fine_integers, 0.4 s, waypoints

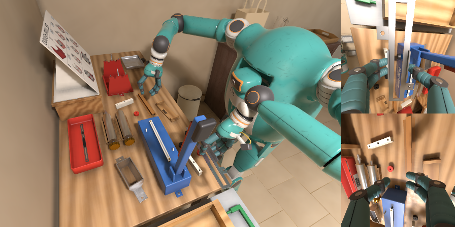R 468 -267 124, 28 3 -96, -96 -5 -29, 33, tips 0 -26 145, 12 25 146, -12 24 147. L 397 164 158, 40 -8 -91, 92 0 40, 39, tips 0 28 145, 12 -27 146, -12 -27 147. Base. Camera 696 432 654, -34 -66 -67, -91 41 7
46793,-26700,12435,-21142,19948,-2726,3288,0,-2551,14524,1151,2466,14632,-1152,2428,14662,39672,16362,15753,19744,19486,3326,3858,0,2826,14515,1151,-2741,14617,-1152,-2744,14667,0,0,0

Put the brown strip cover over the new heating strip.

46008,-31584,6206,-22874,21069,-503,3303,0,-2563,14529,1151,2482,14651,-1151,2438,14656,39668,16368,15757,19753,19492,3328,2389,0,1146,14023,1152,-1450,14237,-1151,-1369,14273,15,0,2
